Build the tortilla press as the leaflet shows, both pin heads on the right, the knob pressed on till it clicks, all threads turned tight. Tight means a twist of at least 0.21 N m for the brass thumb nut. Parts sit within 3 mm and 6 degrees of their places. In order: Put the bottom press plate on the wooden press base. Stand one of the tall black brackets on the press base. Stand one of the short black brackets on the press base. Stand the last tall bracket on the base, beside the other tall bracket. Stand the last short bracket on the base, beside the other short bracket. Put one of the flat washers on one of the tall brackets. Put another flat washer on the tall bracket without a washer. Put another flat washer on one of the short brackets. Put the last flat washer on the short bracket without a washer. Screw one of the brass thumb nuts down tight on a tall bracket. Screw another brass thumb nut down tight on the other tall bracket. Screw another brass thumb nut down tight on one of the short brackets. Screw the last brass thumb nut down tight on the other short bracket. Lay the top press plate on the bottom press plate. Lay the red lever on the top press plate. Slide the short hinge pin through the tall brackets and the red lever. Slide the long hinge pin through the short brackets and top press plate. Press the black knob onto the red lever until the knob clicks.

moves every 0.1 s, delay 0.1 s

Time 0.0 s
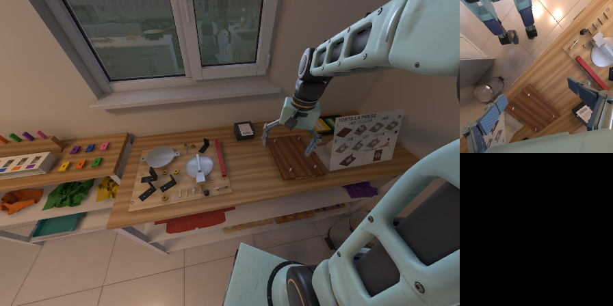C548 R552603351500600500406500534138e542501269

hold
B500501502
B499505505
B498510511
B497514517
B497518522
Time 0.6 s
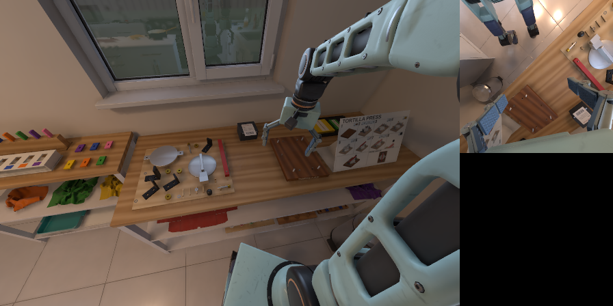C548 R552603351500600500406500534138e543501269

B496522526
B495527531
B494530534
B494532537
B493533540
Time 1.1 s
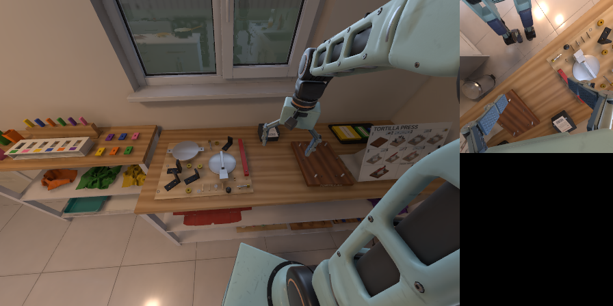C548 R552603351500600500406500534138e544501269

B493535542
B493536543
B492537544
B492537543
B493536542
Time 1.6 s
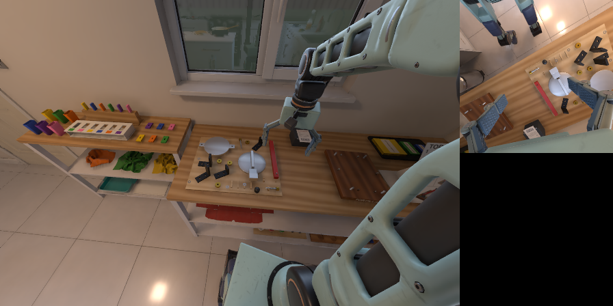C548 R552603351500600500406500534138e545501269

B493534541
B494532538
B494529534
B495526531
B496523527
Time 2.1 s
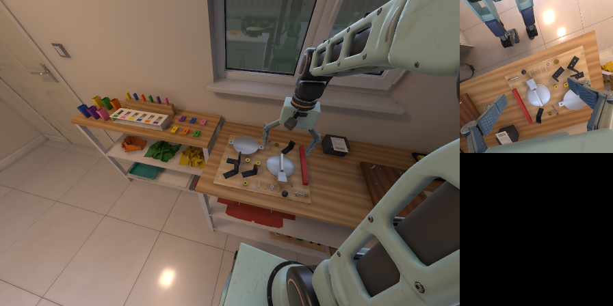C548 R552603351500600500406500534138e544501269

B497519523
B497514517
B498510512
B499506506
B503502502
